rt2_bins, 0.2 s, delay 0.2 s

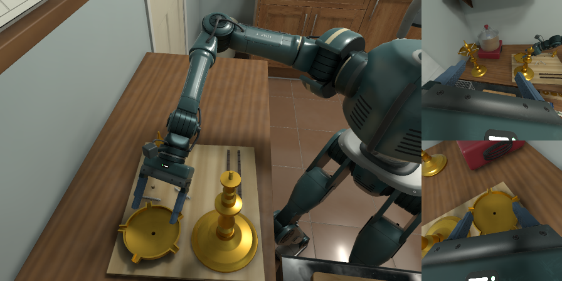R 616 -225 89, 66 37 -65, 49 -87 1, 88. L 385 218 419, 82 -44 -37, -56 -74 -37, 110. Base. Camera 740 126 667, -45 -55 -70, -79 62 1

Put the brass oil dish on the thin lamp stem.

0 132 130 116 128 128 129 52 128 128 128 128 128 128 0 128 128 128
